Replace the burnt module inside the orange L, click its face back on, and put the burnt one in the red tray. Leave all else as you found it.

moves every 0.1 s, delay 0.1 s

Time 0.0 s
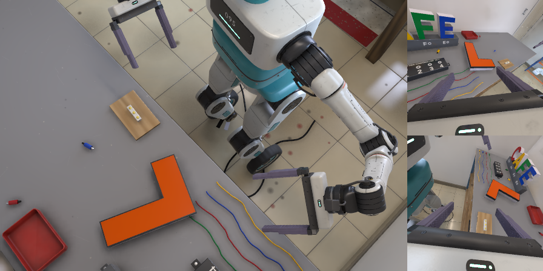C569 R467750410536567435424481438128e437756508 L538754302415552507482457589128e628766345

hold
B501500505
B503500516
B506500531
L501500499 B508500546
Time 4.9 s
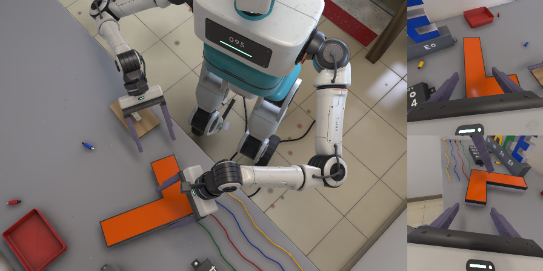C569 R467789355527565429407500464096e421771468 L474782304439578485463489592102e586757324

L492504497492501496500
hold
hold
R500501499 L500500500
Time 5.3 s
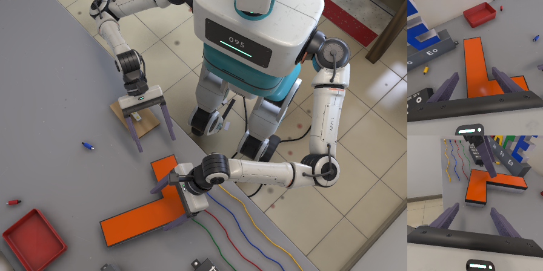C569 R467789355527565429407500464096e421771468 L471784303443579478464500593102e581755324

R501506496 L497504499
R503512493 L494509498
R504520488 L491514498
R505525485 L491517497
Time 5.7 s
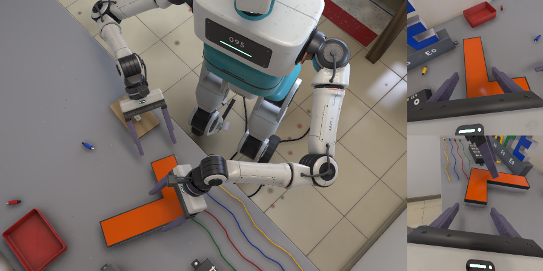C569 R468794352528565429407500464096e423774466 L469787302443579478463500593102e579756325

R505523485 L493517498
R505517487 L497515499
R505511489 L498511499
R504506491 L499509499
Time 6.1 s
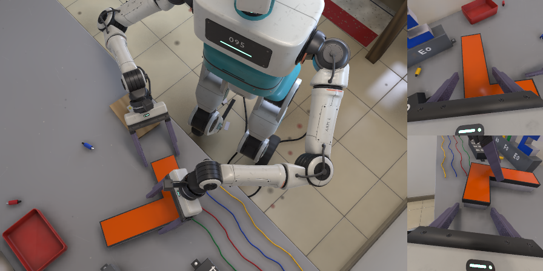C569 R470802346528564429407500464096e426780461 L467794302443579478463500593102e578759326

R502503495 L499506500
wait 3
R500501500500500500460 L500500500500500500460
R500501500500500500460 L500500500500500500460
R500501500500500500460 L500500500500500500460
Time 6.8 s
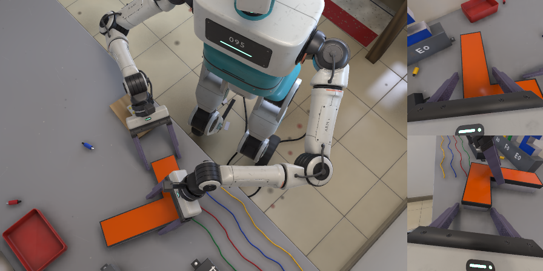C569 R471803344528564429407500464096e427780460 L466795302443579478464500593102e578760326

hold
R499500500500500500460
R499500499500500500460 L500500500500500500460
R499500499500500500490 L500500499500500500490
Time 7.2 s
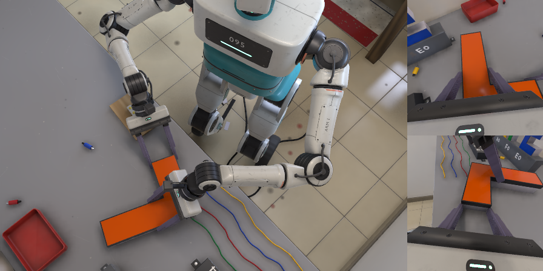C569 R471803344528564429407500463072e427780460 L466795302443579478463500593079e578760326

R499500500500501500490 L501500499500501500490
R499500500500501500490 L501500500500501500490
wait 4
L501495500
L501491500
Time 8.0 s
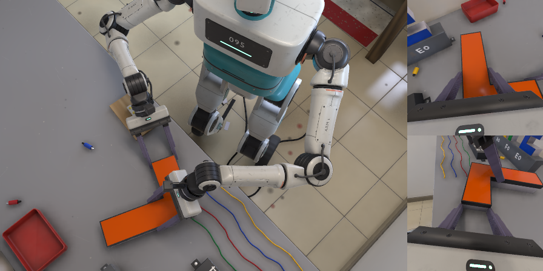C569 R471803344528564429407500463072e427780460 L466795302443579477463500593079e578760326

L500485500
L499480501
R500501500 L495473502
L487472506
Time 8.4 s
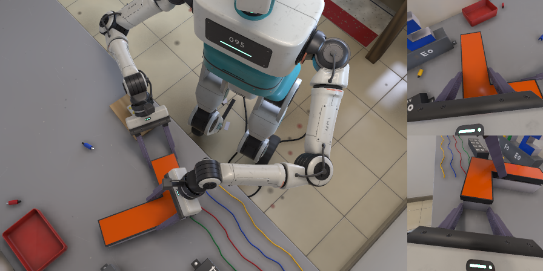C569 R471803344528564429407500464072e427781460 L466787302442579478464500593079e576756325

L472480513
L459493518
L453500521
L452500521499499501500
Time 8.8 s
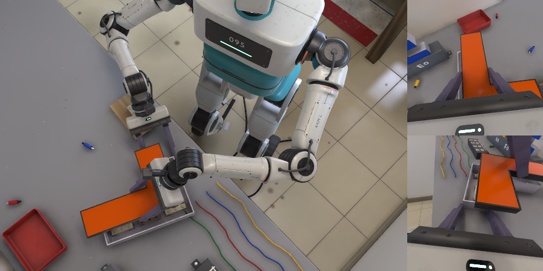C569 R471803344528564428407500464072e427781460 L452783308443579478464500593079e565752327

L452499521
L452500522
L453506522
L456512523501498502490
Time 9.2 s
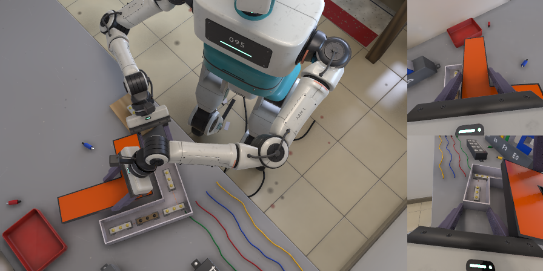C569 R470803345526563427406500466072e427781462 L430784316443579478465501594083e542746339

L470525519501498501490
L485536514500498501460
L497530500500498501460
L500514499500499500460
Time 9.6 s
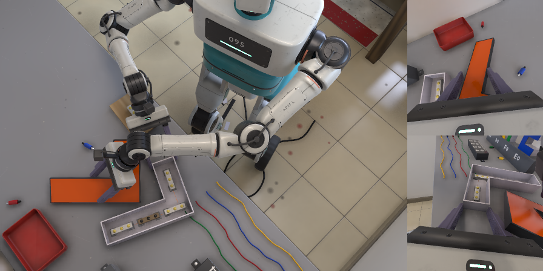C569 R471803344528564428407500464072e427781461 L422795322442579478464500593061e535749346

L500504499500499500460
L500501500500500500460
hold
hold
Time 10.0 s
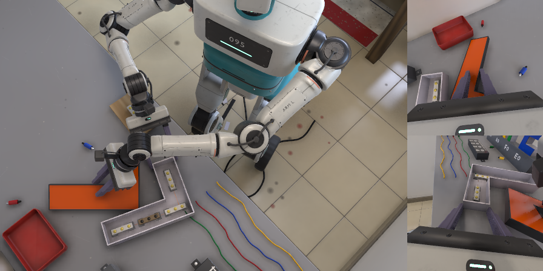C569 R471803344528564428407500464072e427781460 L421795322442578478464500593030e535749346

R500500500500500500500 L500500500500500500500
hold
hold
hold
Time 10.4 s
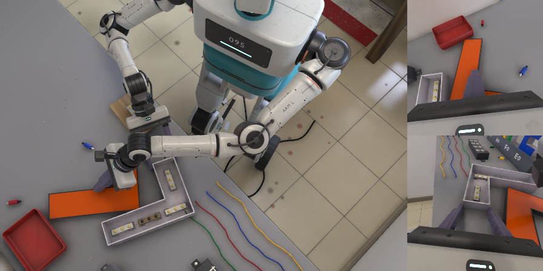C569 R471803344528564428407500464072e427781460 L421795322442578478464500593000e535750346

hold
hold
hold
R500500500500500500521 L500492500500500500525
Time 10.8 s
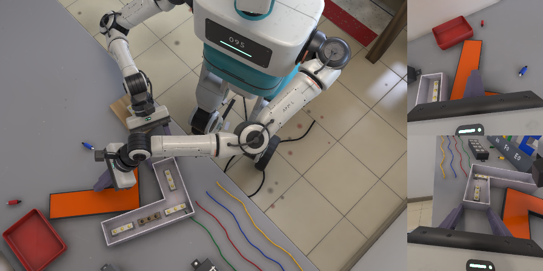C569 R471803344528564428407500464072e427781460 L421795322442578478464500593000e535750346

R499499500 L502483499
R498493503 L511474493
R497484508 L522470486
R495471515 L534479480500500501500
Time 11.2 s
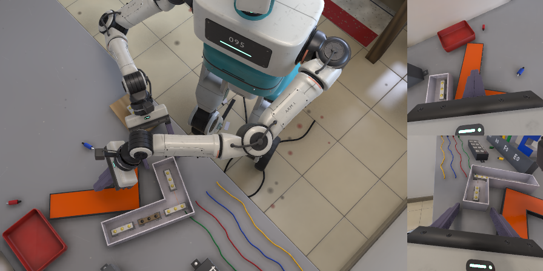C569 R470800346528564428407500464093e426779461 L426785319442578477464500593021e539746341

R490463522501499500500 L541492476
R484466531503496502500 L544499474500501501500
R478476538506493503500 L542501476500501501500
R472488543508490504500 L532501482
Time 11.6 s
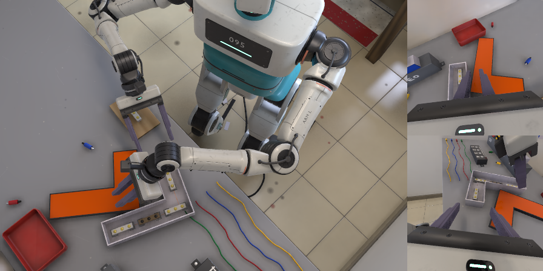C569 R463786359530568433409499459093e418766471 L444783308440577477465500594025e557750330

R469497545509488505500 L520501488500500500500
R468501545510488506500 L509500494
R471502543510488505500
R478501533508490504500
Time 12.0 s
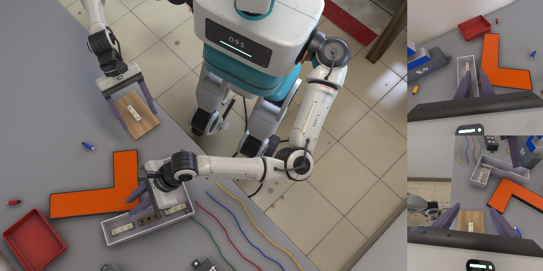C569 R452785376534577446416499445093e416752483 L450783305440576477465500594025e563751328

R485501521505494503500 L500501500
R492501511503497501500
hold
hold
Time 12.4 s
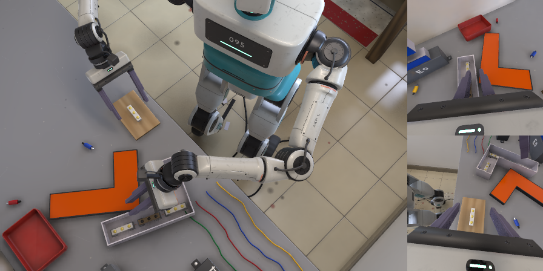C569 R446785384535582454421500439093e416744489 L450783305440577477465500594025e563751328

hold
R500504501500500500460 L505503497
R499508502500500500460 L511506493
R499509502500500500460 L518510489
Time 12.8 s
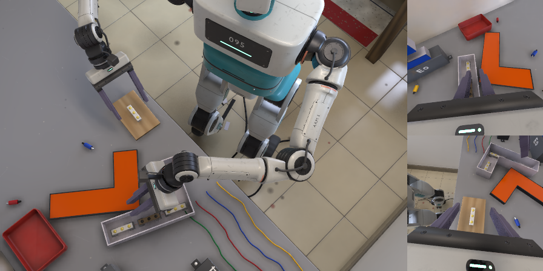C569 R446787385536582454421500439093e416744489 L451784304440577477464500593025e563751327

R500510502 L522514487
R500510502500499501460 L517521489
R500510503500499501473 L510526494
R499510503 L504527497
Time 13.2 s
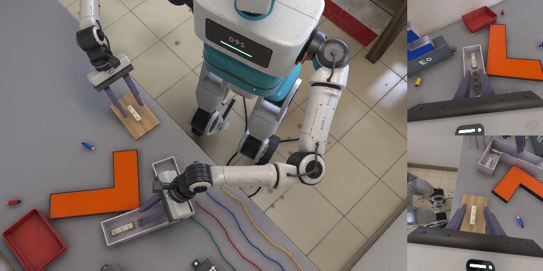C569 R446791385535582455422500438053e416742490 L459791299440577477465500594025e571755326

R499510502 L501524499
R499510501 L500518500
R499510501 L500511500
R500511501 L500505500
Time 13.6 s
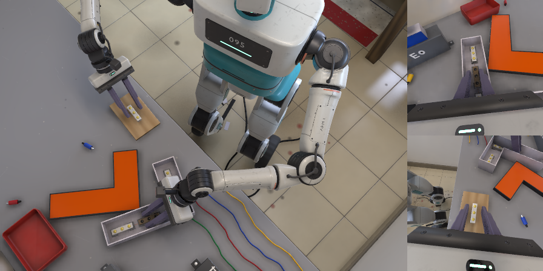C569 R446795386535582455422500438038e417741492 L460800299440577477465500593025e573760327

R500511500
R500511500
R500510500
hold
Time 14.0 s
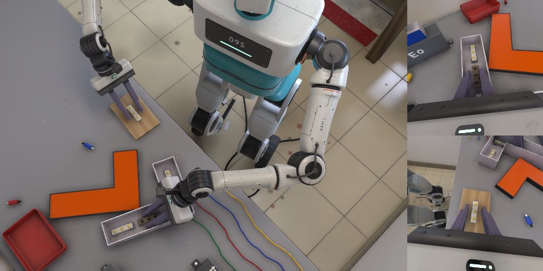C569 R446801386535582455422500438038e417743492 L460801299440577477465500593025e573760328

R500502500
hold
R500500500
R500499500500500500462 L500500500500500500475
hold
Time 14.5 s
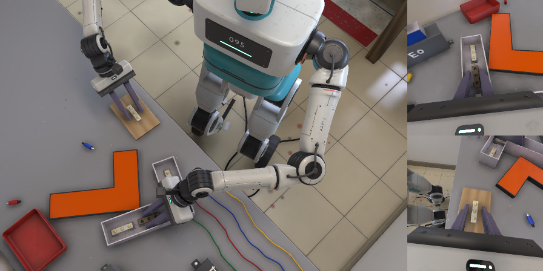C569 R446801386535582455422500438038e417743492 L460801299440577477465500593025e573760328

R500500500
hold
hold
hold
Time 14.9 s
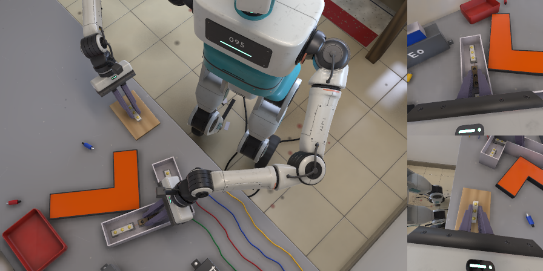C569 R446801386535582455422499438015e417743492 L460801299440577477465500594015e573760328

R500499500 L500499500
R500492500 L500492500
R500483499 L500481500
R501469498500501500500 L503466500
R501460494500503499500 L508457499500501501500
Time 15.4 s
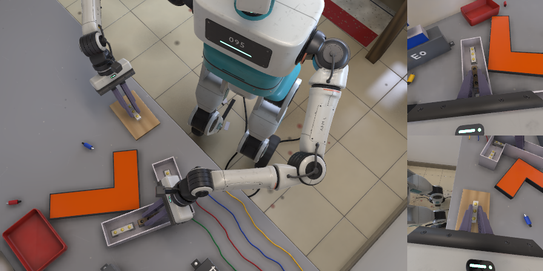C569 R446797386535582455421500438015e417742492 L460797299440577477465500594015e573759327

R503467483500509499500 L523463497500504502500
R505480471500514499500 L539476494500506504500
R506490466500517499500 L548486492500507505500
R506497466500518499500 L551491493499508505500
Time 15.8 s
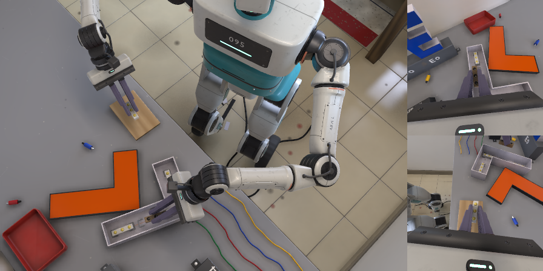C569 R447783377529581450413501451015e415752480 L472781297435573480470499595015e589754323

R505500468499518499500 L551493494499509505500
R505499469499518499500 L551494493500509505500
R505499470500519499500 L552494492500508505500
R504500470500519499500 L552494492499508505500
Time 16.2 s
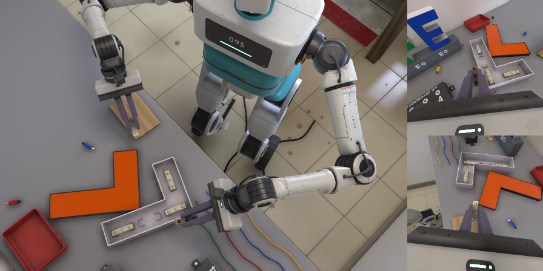C569 R449783365517581444404502473015e415759467 L492778294428569487481499598015e608755326

R504500471499518499500 L552494493499508506500
R504500472499518499500 L552494493499508506500
R504500472500518499500 L551494493499508505500
R504500472500518498500 L547494493500508504500
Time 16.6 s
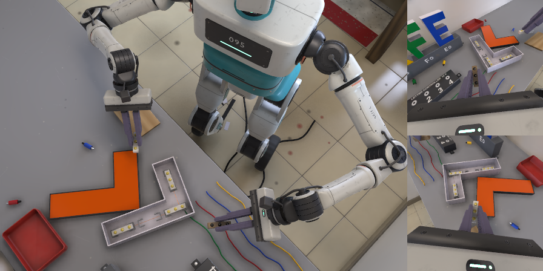C569 R451783352502581441400504501015e417765449 L515775291422562494492500600015e629752334

R504499473500518499500 L536495495500506503500
R503499474500518499500 L524497497500503502500
R504500474499518499500 L512499499500502501500
R504500473499518499500e513489465
